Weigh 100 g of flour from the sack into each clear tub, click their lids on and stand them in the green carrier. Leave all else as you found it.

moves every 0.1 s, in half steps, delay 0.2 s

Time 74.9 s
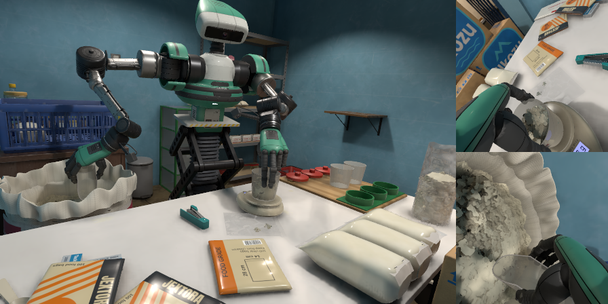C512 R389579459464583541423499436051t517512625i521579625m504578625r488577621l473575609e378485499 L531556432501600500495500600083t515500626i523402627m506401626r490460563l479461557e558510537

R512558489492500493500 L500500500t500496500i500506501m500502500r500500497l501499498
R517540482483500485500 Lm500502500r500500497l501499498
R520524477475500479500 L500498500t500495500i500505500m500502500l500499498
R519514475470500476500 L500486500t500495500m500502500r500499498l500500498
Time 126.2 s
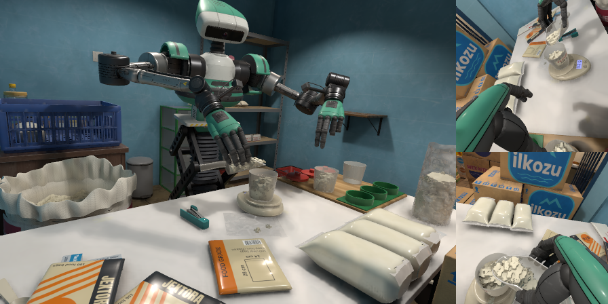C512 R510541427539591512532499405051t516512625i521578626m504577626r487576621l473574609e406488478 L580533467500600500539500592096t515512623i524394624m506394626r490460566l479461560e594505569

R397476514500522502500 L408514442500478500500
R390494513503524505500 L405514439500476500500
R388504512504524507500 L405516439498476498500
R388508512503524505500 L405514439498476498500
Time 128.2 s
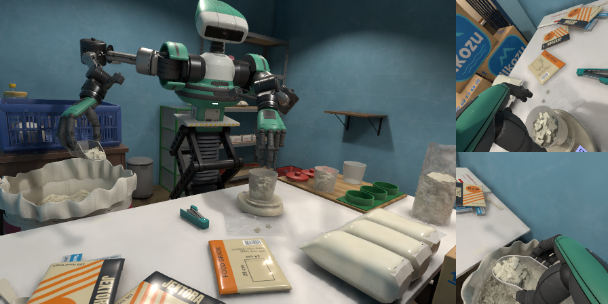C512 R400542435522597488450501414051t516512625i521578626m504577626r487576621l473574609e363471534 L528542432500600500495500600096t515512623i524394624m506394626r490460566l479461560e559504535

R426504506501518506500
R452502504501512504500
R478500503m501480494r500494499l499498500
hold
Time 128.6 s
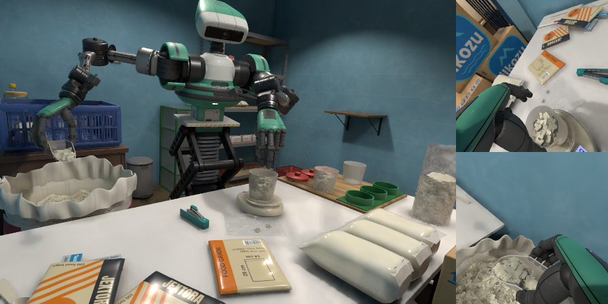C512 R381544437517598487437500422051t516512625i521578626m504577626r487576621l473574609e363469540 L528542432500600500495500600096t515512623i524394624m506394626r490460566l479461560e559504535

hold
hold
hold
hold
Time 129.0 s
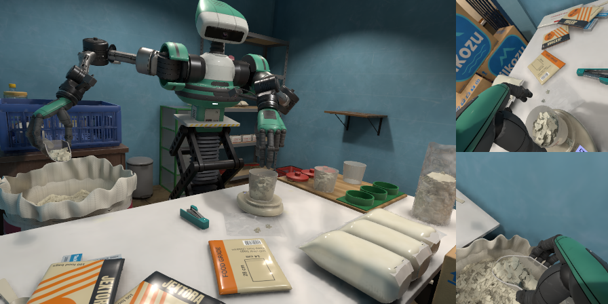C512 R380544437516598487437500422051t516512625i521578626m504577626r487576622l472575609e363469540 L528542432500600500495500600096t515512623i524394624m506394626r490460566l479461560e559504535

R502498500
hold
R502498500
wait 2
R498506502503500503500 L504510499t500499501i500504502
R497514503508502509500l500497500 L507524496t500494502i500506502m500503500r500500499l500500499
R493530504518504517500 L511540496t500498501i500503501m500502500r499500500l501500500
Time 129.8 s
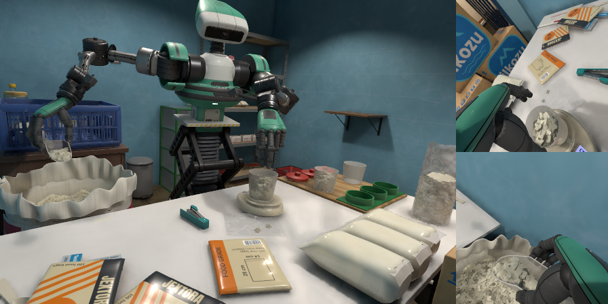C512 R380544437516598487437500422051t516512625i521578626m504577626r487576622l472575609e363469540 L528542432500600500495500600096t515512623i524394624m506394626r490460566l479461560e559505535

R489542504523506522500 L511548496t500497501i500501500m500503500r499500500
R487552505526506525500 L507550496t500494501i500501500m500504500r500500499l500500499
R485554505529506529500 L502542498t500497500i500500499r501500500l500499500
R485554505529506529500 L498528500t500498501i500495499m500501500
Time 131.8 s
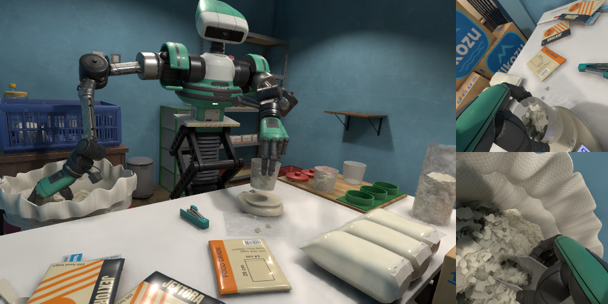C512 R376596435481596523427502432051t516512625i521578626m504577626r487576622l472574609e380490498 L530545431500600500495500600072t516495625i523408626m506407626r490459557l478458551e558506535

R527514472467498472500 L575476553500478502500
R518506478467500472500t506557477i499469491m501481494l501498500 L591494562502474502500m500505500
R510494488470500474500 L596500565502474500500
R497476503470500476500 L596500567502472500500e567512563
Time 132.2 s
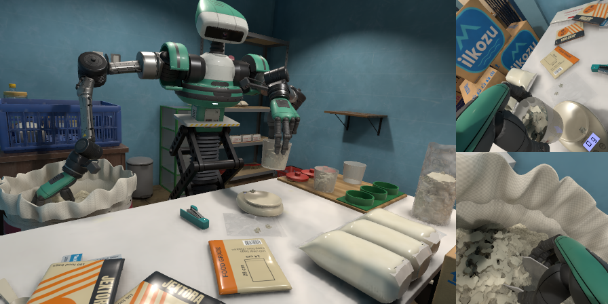C512 R381598429500600500427500432051t513511624i521577626m504577626r487577622l472576610e378489500 L540534439500600499485501599071t516495625i523409626m506408626r490457556l478458551e569504540

R487456515470500476500 L597500571502472500500
R482428522475500479500 L598500573502472500500
R487408517480500484500t506557477l500498500e466444560 L598500573500472500500
R495406505488500490500 L597500569500472500500
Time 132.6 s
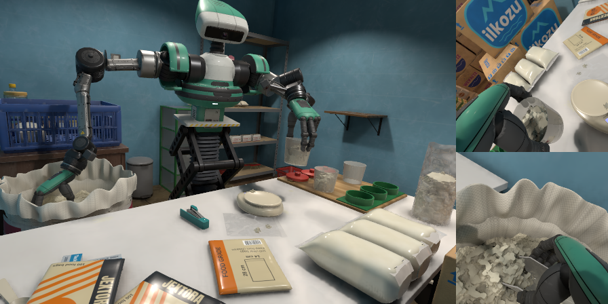C512 R382593428520595478427499432051t515511624i520577626m504577626r487577622l473576609e372480508 L562534454500600500464500593071t516495625i523409626m506408626r490457556l478458551e585508556

R502424498 L597500569502472500500
R503456497500500498500 L597500569502472500500
R502482498 L597502569502472500500e537490570
L597502569502472500500e534484571
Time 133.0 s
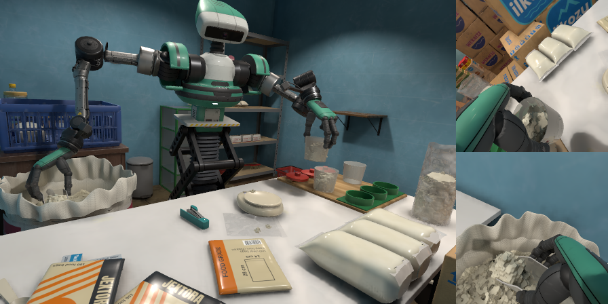C512 R381577429526592471427498432051t516511625i520577626m504577626r487576622l473575609e368473516 L579534468500600499448501586071t516495625i523409626m506408626r490457556l478458551e591509567

L594500568500472500500
L590506565500474500500
L580520559502476502500
L556544541502484500500
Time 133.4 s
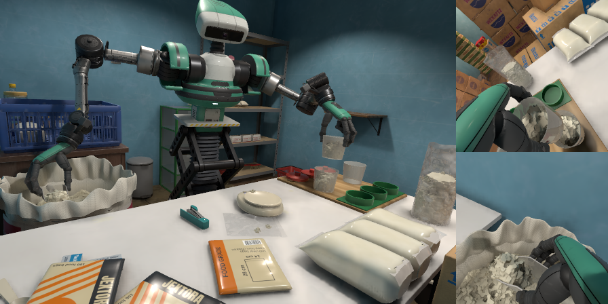C512 R381574429526592471427499432051t516511625i520577626m504577626r487576622l473575609e368472517 L598534482500600499432501574071t516495625i523409626m506408626r490457556l478458551e598507582

L532568524500490500500
L512588510
R500500500t505557477l499498500 L505592503
L500574500
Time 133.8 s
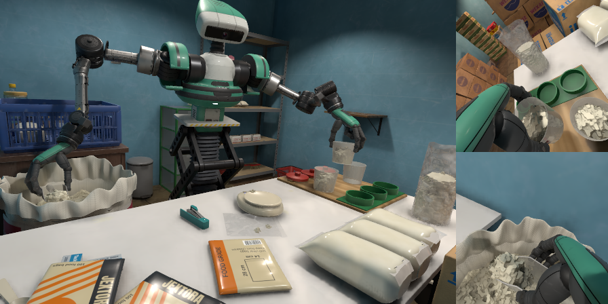C512 R381574429526592471427499432051t516511625i520577626m504577626r487576622l473575609e368472517 L610542491500600500424500565071t515495625i523409626m506408626r490457556l478458551e600507592

L498548500e496508501
L498522500t499491499i500506500
Rr500494499l500497500
hold
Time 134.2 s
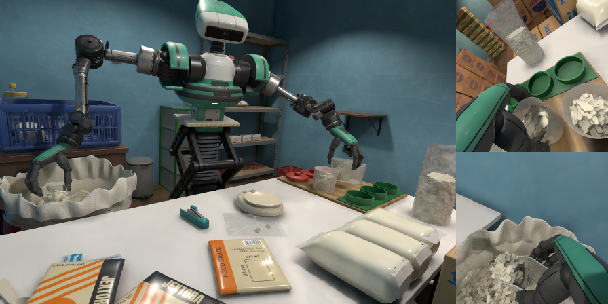C512 R381575429526592471427499432051t516511625i520577626m504577626r487576622l472574609e368472517 L611558491500600500423500564071t515495625i523409626m506408626r490457556l478458551e598511593

hold
hold
Lt501488500i500507500m500507499
hold
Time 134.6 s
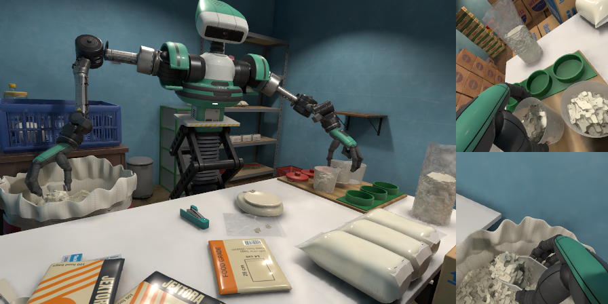C512 R381575429526592471427499432051t517511625i520577626m504577626r487575622l472574610e368472517 L611559491500600500423500564071t514495624i523410626m506408626r490457556l478458551e598511593

R498500500
hold
hold
hold
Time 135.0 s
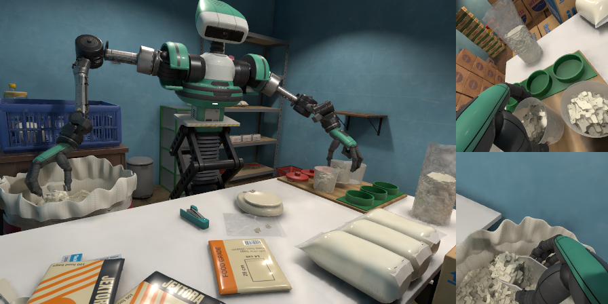C512 R381575429526592471427499432051t517511625i520577626m504576626r487575622l472573610e368472517 L611559491500600500423500564070t515495624i524411626m506409625r490457556l478458551e598511593

L500502500
L500508502
L498516502
L498522500t502488500i499506500
L498520500
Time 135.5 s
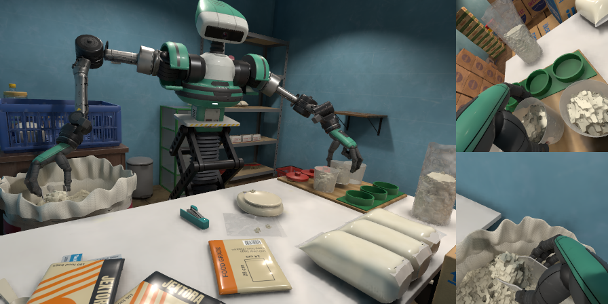C512 R381575429526592471427499432051t517511625i520577626m504576626r487575622l472573610e368472517 L611560492500600500424500564070t515495624i524411626m506409625r490457556l478458551e598511593

L500514500t501491500i499505500m500504499
Rt503557477l501498500 Lt499497500i500502500m500501500
Lt498500500i500499500m500499500
Lt498501500i500499500m500499500
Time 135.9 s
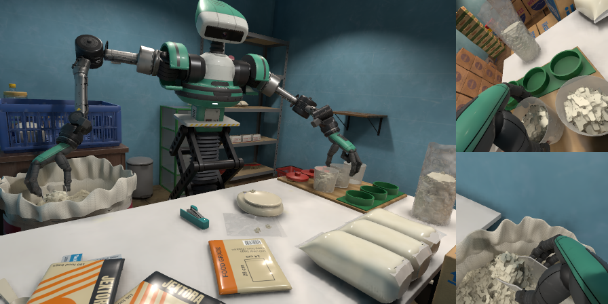C512 R381575429526592471427499432051t517511625i520577626m504576626r487575622l472574609e368472517 L611563491500600500424500564071t517496624i524410625m506409625r490457556l478458551e597513593

Lt499502500i500498500m500498500
Lt499502500i500498500m500497500
Lt499507500i500495500m500495500r500501501l500501501
Lt500510500i500490500m500491500r500501502l500500503
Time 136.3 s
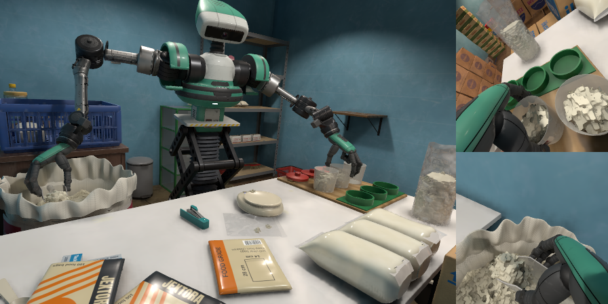C512 R381575429526592471427499432051t517511625i520577626m504576626r487575622l473574610e368472517 L611564492500600500423500564075t515498624i524408625m506407625r490457556l478458551e597513593

Li500490499m500494500r500502506l500501504
Li500495499r500501504l501503504
Li500501500r500503504l501502505
Rt502557477 Lr500502504
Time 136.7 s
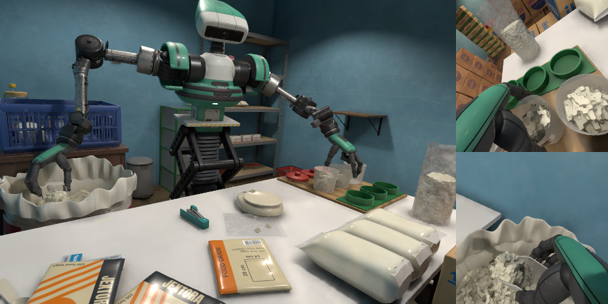C512 R381575429526592471427499432051t517511625i520577626m504576626r487575622l473574610e368472517 L611564492500600500423500564095t515508624i524397625m506399625r490459560l478459554e597513593

hold
Ll500500502
L500498500t500502500i500498500m500497500r500499501
L500488500t500504499i500496499m500495500r500499501
L500474500r500499501
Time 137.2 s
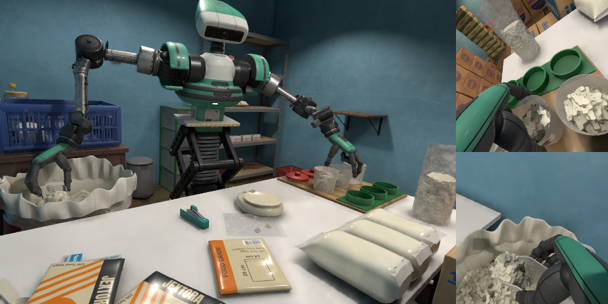C512 R381575429526592471427499432051t516511625i520577626m504577626r487576622l473574610e368472517 L611563492500600500423500564095t515508624i524398625m506399625r490461565l478461559e597513593

L500450502
L506436507m500499500
L529444522
L556464541
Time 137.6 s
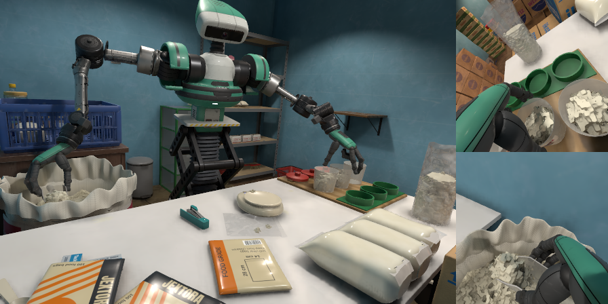C512 R381575429526592471427499432051t516511625i520577626m504577626r487576622l473574610e368472517 L611558492500600500423500564096t515512623i524397625m507394625r490460566l478461560e598511593

L575482555
L578492559
L561496548
L540498532502498500500
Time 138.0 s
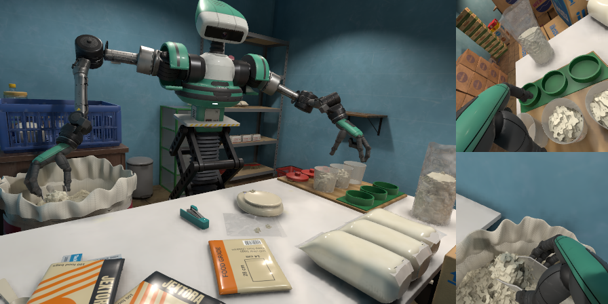C512 R381575429526592471427499432051t516511625i520577626m504577626r487576622l473574610e368472517 L622550500500600500423500564096t515512623i524397625m507394625r490460566l478461560e601504604

Rr501494499l499498500 L519498514
L507500505
hold
hold
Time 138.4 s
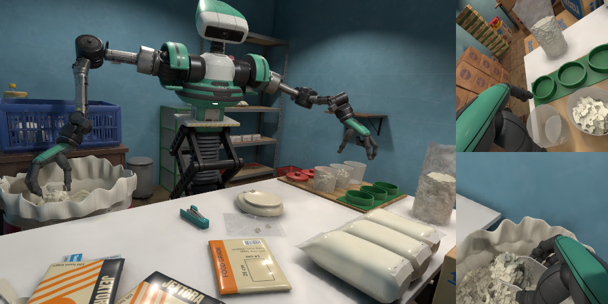C512 R381575429526592471427499432051t516511625i520577626m504577626r487576622l472574610e368472517 L629549506500600500423500564096t515512623i524397625m507394625r490460566l478461560e601501607

L500512500t500498501i500501500m500503500
L502528500498500502500t500497501m500502500
L504544499t500492502i500502501m500505501r500500498l501500498e498506498
L504550499t500495501i500500499m500505500r500500501l501500500
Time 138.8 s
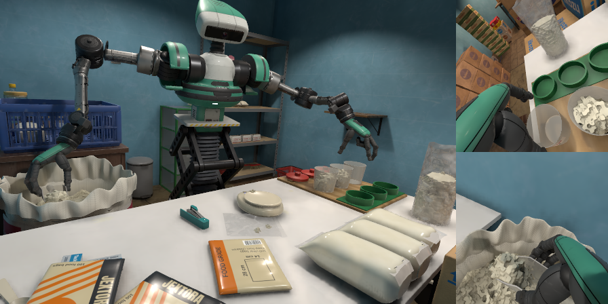C512 R381575429526592471427499432051t516511625i520577626m504577626r487576622l472574610e368472517 L630551506500600500423500564096t515511623i524400626m507395625r490460566l478461560e601502607

L502546498t500497501i500497499m500502500r500500501
L500540500t500494501i500501500m500504500r500500499l500500499
L500528500t500501500i500499500m500501500r499500500l499500500
Rt502557477i501469491r500494499l501497499 L500518500t500497500i500502500m500503500r500500499l500500499
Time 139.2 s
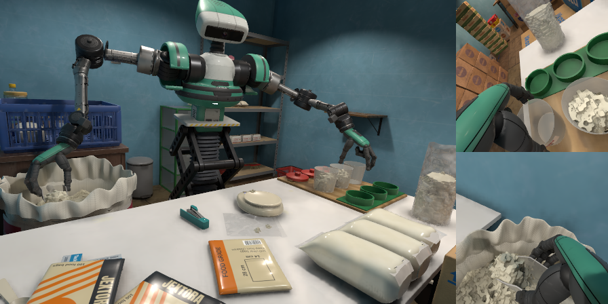C512 R381575429526592471427499432051t516511625i520577626m504577626r487576622l472574610e368472517 L630560506499600500423500564090t515505625i524400626m506400625r490460566l479461560e601504606

L500508500t500496500i500502500m500503500r500499498l500500498
Lt500493501i500503500r500500497
Lt500493500i500504500m500504500r500500497l501499497
Lt500493500i500504500m500504500r500500497
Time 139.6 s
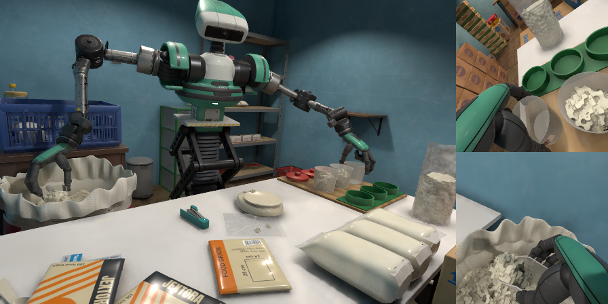C512 R381575429526592471427499432051t516511625i522577626m504577626r487576622l473574609e368472517 L630564506499600500423500564083t515501625i523402626m506404625r490459564l479461558e600505606

Lt500494500r500500497l501499498
Lt500493500i500506500m500505500r500500497l500500498
Lt500493500i500506501m500506500l500500498
Lt500493500m500506500r500499497l500500498
Lt500492500i500505500m500506500l500499498
hold
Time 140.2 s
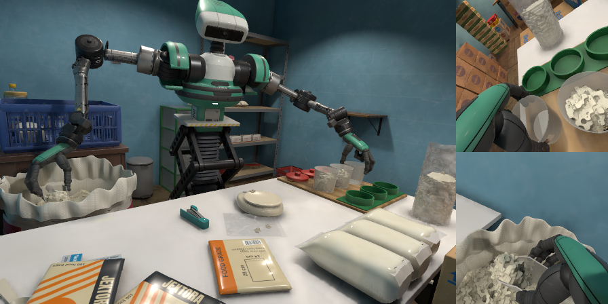C512 R381575429526592471427499432051t516511625i523577626m504577626r487576622l473574609e368472517 L630564506499600500423500564072t515495625i524408626m506408625r490460559l479460553e600505606

Lr499499499l500499499
L500498500
L500486500
L500466500
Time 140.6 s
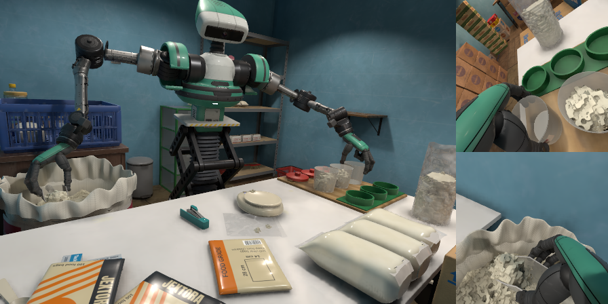C512 R381575429526592471427499432051t516511625i523577626m504577626r487576622l473574609e368472517 L630564506499600500423500564071t515495625i524409626m506408626r490458557l478459552e600505606

L502436500
L500412500
L498400500500502500500
Rt504558477 L493400495
